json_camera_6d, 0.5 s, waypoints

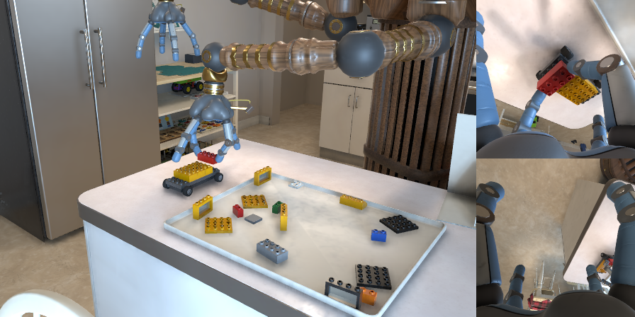R -257 -391 1650, -1 94 35, 37 33 -87, 195, tips 0 -110 179, 109 0 179, 0 109 179, -109 0 179. L -87 -14 1326, -9 96 26, 77 23 -59, 60, tips 0 39 179, 132 0 169, 0 -40 179, -131 0 168. Base. Camera 1439, 1 -94 -35
{"right": {"position": [-0.257, -0.391, 1.650], "rotation": [0.931, -0.121, 0.345, 0.365, 0.326, -0.872], "gripper": 0.195, "thumb": [0.000, -0.110, 0.179], "index": [0.109, 0.000, 0.179], "middle": [0.000, 0.109, 0.179], "ring": [-0.109, 0.000, 0.179]}, "left": {"position": [-0.087, -0.014, 1.326], "rotation": [0.631, -0.145, 0.762, 0.771, 0.229, -0.594], "gripper": 0.060, "thumb": [0.000, 0.039, 0.179], "index": [0.132, 0.000, 0.169], "middle": [0.000, -0.040, 0.179], "ring": [-0.131, 0.000, 0.168]}, "base": [0.000, 0.000, 0.000]}

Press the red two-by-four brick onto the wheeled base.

{"right": {"position": [-0.258, -0.391, 1.649], "rotation": [0.931, -0.122, 0.344, 0.365, 0.326, -0.872], "gripper": 0.195, "thumb": [0.000, -0.110, 0.179], "index": [0.109, 0.000, 0.179], "middle": [0.000, 0.109, 0.179], "ring": [-0.109, 0.000, 0.179]}, "left": {"position": [-0.089, 0.002, 1.330], "rotation": [0.631, -0.153, 0.761, 0.771, 0.234, -0.592], "gripper": 0.045, "thumb": [0.000, 0.036, 0.178], "index": [0.132, 0.000, 0.168], "middle": [0.000, -0.034, 0.177], "ring": [-0.131, 0.000, 0.168]}, "base": [0.000, 0.000, 0.000]}
